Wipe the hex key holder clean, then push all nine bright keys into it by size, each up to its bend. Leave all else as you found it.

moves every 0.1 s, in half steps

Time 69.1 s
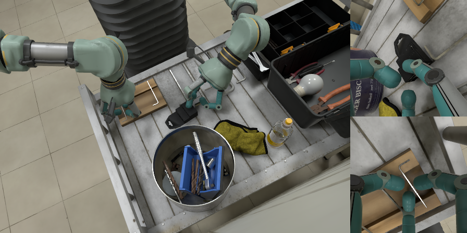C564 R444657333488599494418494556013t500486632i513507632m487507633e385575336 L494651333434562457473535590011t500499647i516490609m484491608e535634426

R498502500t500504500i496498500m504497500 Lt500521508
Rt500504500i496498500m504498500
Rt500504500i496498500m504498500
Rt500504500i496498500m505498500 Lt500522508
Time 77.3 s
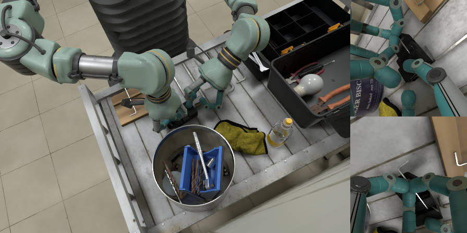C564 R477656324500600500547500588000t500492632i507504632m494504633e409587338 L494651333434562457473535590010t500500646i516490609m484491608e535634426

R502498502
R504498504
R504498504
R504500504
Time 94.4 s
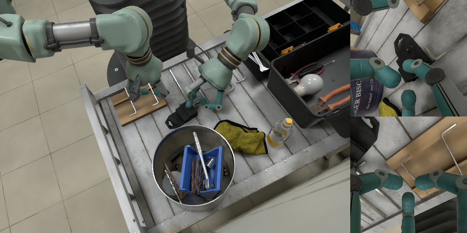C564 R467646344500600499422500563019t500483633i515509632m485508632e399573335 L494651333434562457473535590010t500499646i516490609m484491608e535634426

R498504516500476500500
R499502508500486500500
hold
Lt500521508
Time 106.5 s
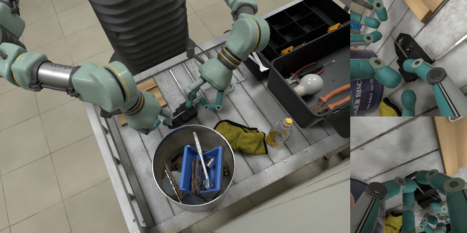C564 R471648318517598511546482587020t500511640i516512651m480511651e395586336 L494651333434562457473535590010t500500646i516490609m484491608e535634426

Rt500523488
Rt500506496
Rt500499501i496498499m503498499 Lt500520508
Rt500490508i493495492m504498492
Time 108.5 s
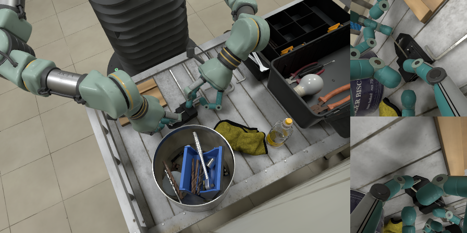C564 R473654320521597515551476583010t500499646i516510608m484510608e396592338 L494651333434562457473535590010t500500646i516490609m484491608e535634426

R537500524522524480500t500501500
R534500523522524482500
R528498519518520484500
R514502517
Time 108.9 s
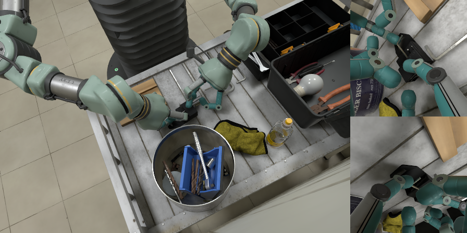C564 R480654324534591523558460571010t500499647i516510608m484510608e396598339 L494651333434562457473535590010t500500646i516490609m484491608e535634426

R497510514502502496500
R493514515
R501510514500502500500t500501500
R509500513502504498500
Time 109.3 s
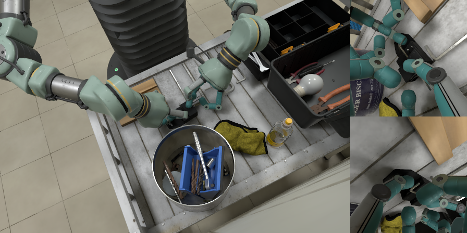C564 R480656326536590523558459570010t500500647i516510608m484510608e394600340 L494651333434562457473535590010t500500646i516490609m484491608e535634426

R507490513
R503482508t500499500
R498480502
R494484497500498502500
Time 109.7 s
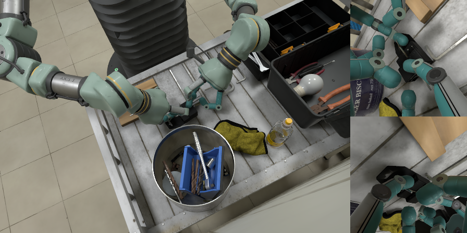C564 R481654328537590524559458569010t500500647i516510608m484510608e394600340 L494651333434562457473535590010t500500646i516490609m484491608e535634426

R485492491496494504500
R484496485494494505500t500501500
R494492481
R507490485500500502500
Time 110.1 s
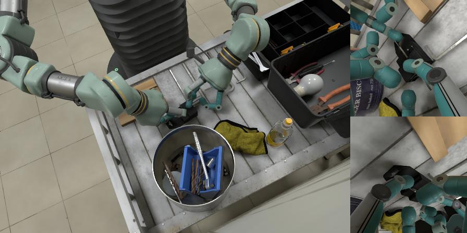C564 R478653325535591522558460571009t500500647i516510608m484510608e393598339 L494651333434562457473535590010t500500646i516490609m484491608e535634426

R514492497504504498500
R517496506506506495500
R515498511
R519498512
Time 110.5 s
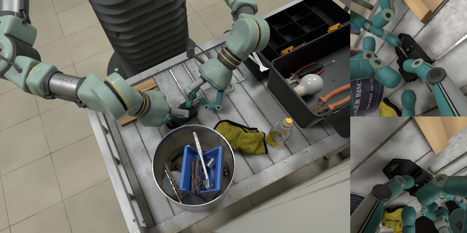C564 R481652325537590524559458569010t500500647i516510608m484510608e395598340 L494651333434562457473535590010t500500646i516490609m484491608e535634426

R524500516
R526500517
R524500518t500500499
R520498514
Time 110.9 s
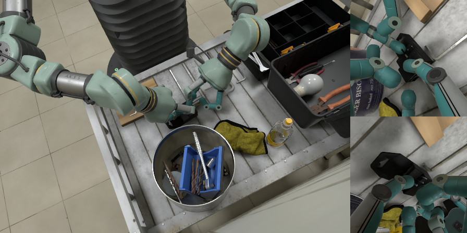C564 R485652328537590524559457569009t500500647i516510608m484510608e398599340 L494651333434562457473535590010t500500646i516490609m484491608e535634426

R515498511
R511498507
hold
hold
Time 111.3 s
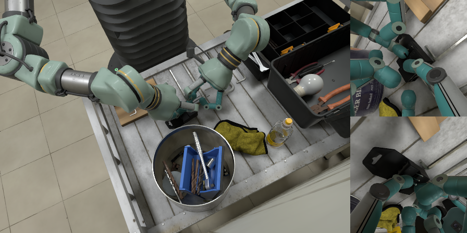C564 R487652329537590524559458569010t500499647i516510608m484510608e400599340 L494651333434562457473535590010t500500646i516490609m484491608e535634426

hold
R498496500t500502500
R492494497500498502500
R483488490495496507500t500503499
R472482485489492513500 Lt500518508
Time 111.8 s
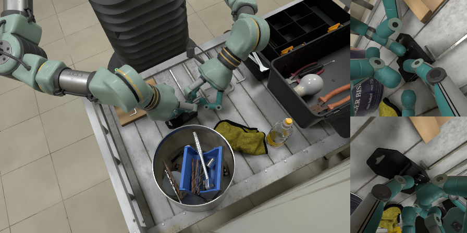C564 R485651328535591523559460570010t500501647i516510608m484510608e399598340 L494651333434562457473535590010t500500646i516490609m484491608e535634426

R464474480484486520500t500501500
R462470478480482524500t500499500
R459470476477480526500 Lt500519508
R459470476477478528500t500499500
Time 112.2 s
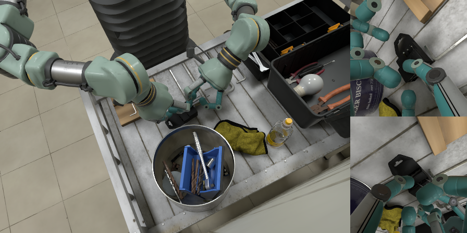C564 R478646324519597514555477580010t500500646i516510608m484510608e400589337 L494651333434562457473535590010t500499646i516490609m484491608e535634426

R460470478477478528500
R464472480477480528500
R470478485480484524500
R479484488486488518500
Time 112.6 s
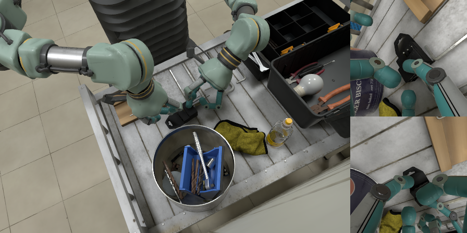C564 R472642320503600502547497588009t500500646i516510608m484510608e402579336 L494651333434562457473535590010t500499646i516490609m484491608e535634426

R487490493
hold
Lt500520508
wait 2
Rt500496502i501500504m499500504
Rt500476507i508505521m492505521
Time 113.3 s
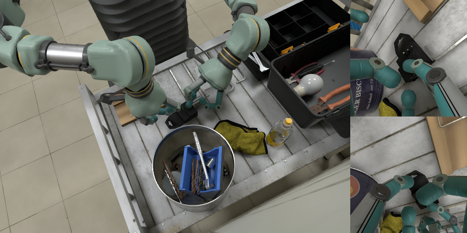C564 R470641319500600500546500589010t500499647i516510609m483510609e402577336 L494651333434562457473535590010t500499646i516490609m484491608e535634426

Rt500453508i529516537m471517537
Rt500435501i543525533m457525533
Rt500444494i545526516m455526516
Rt500464491
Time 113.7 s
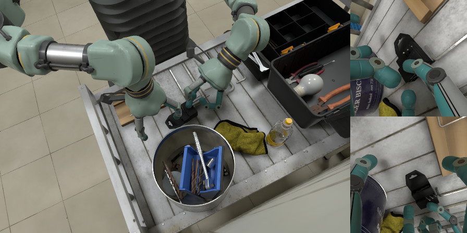C564 R470641319500600500546500589116t500434652i557533648m443533648e402577336 L494651333434562457473535590010t500499646i516490609m484491608e535634426

Ri514508498m486508498
Rt500494498
hold
R498500502500496500500t500510500i493496500m507496500 Lt500521508
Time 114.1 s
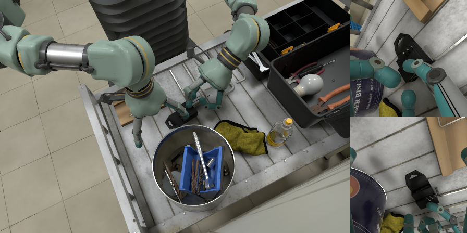C564 R470641319500600500546500589142t500418647i571541647m429541647e402577336 L494651333434562457473535590010t500499646i516490609m484491608e535634426

R494500505500490500500t500513500i490494500m510494500
R491500509500482500500t500511500i490494500m510494500
R485500516500470500500t500507499i491495499m509495499
R482500518500462500500t500506500i491495500m509494500
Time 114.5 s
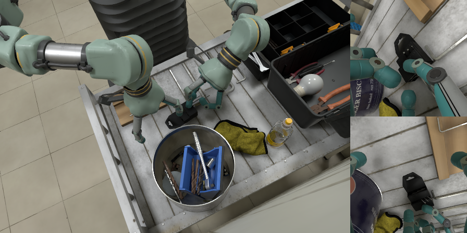C564 R469642320500600500537500593120t500432647i559534647m441534647e401576335 L494651333434562457473535590010t500500646i516490609m484491608e535634426

R480500520500456500500t500505500i490494500m510494500
R478500520500456500500t500506500i490494500m510494500
R480500522500456500500t500507500i490494500m510494500
R478502522500456500500t500508500i490494500m510494500 Lt500520508
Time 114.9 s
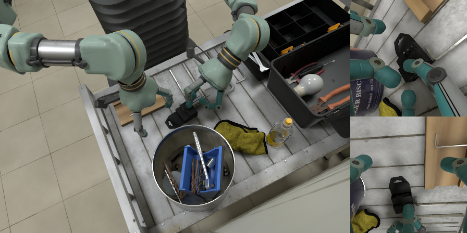C564 R465642324500600500511500599096t500440647i547527647m453527647e396575335 L494651333434562457473535590010t500500646i516490609m484491608e535634426

R478502522500456500500t500508500i490494498m510494498
R478502522500454500500t500508500i490494494m510494494
R480500520500454500500t500508500i490494490m510494490
R480502520500454502500t500508500i489494488m511494488
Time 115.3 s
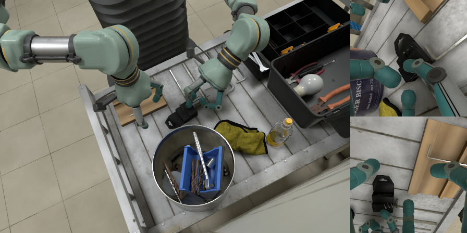C564 R462642328500600500483500599069t500450647i533519641m466519641e392574335 L494651333434562457473535590010t500500646i516490609m484491608e535634426

R478504520500456502500t500512494i490494492m510495492
R478506522502456500500t500512491i491495496m510495496
R478506522502456500500t500512488i492495499m508495499
R478508522500456500500t500511491i495497499m505497499
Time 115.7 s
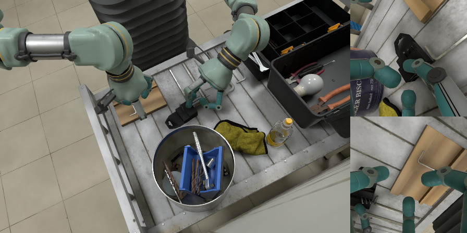C564 R458644331500600500457500590041t500465638i522513633m478513633e389573335 L494651333434562457473535590010t500500646i516490609m484491608e535634426

R478506522500456500500t500509495i495497500m505497500
R478508522500456500500t500507498i496498500m504498500
R478508522500454500500t500505500 Lt500519508
R478508522500454500500t500504500
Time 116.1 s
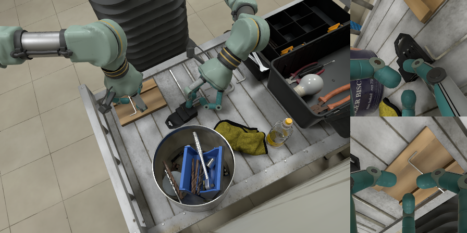C564 R454645335500600500434500575027t500475633i517510633m483510633e385572336 L494651333434562457473535590010t500500646i516490609m484491608e535634426

R478506522500456500500t500504500
R482506520500462500500t500504498i496498497m504498497
R485504516500470500500t500503500i500500499m500500499
R491502509500482500500t500502499i497498499m502498499
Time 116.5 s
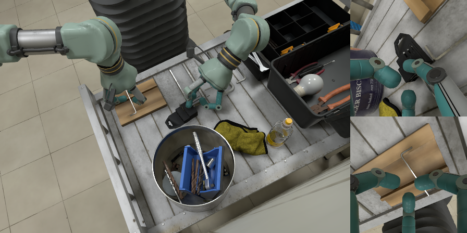C564 R451646339500600500418500557020t500479632i515509631m485509631e382572336 L494651333434562457473535590010t500500646i516490609m484491608e535634426

Rt500501500i502501501m498501501
Rt500501500
R500498502500498500500
hold
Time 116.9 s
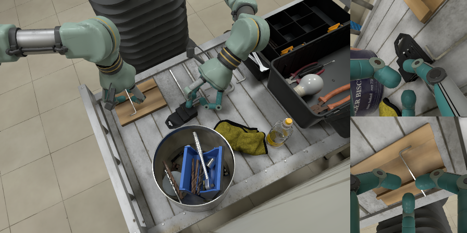C564 R450647339500600500416500554022t500481632i516509632m484509632e382572336 L494651333434562457473535590010t500500646i516490609m484491608e535634426

Lt500519509
R500506500
R498522502502502500500
R498538502502504500500 Lt500520508
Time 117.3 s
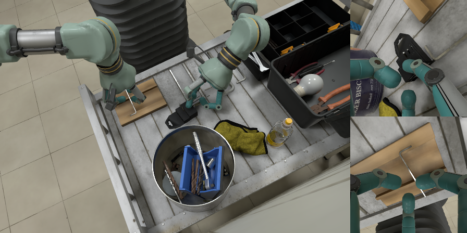C564 R450648339500600500415500553022t500481632i516510632m484509632e382572336 L494651333434562457473535590010t500499647i516490609m484491608e535634426

R498550502500506500500 Lt500521508
R498548502
R500534502 Lt500522508
R500518500
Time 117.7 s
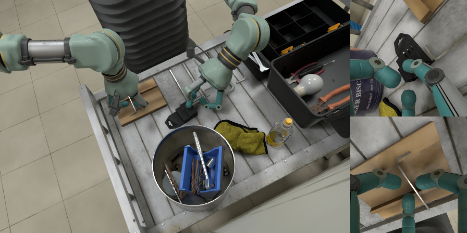C564 R450656340500600500417500556022t500481632i516510632m484509632e382578336 L494651333434562457473535590010t500499647i516490609m484491608e535634426

R500508500
hold
hold
Rt500505500i496498500m504498500
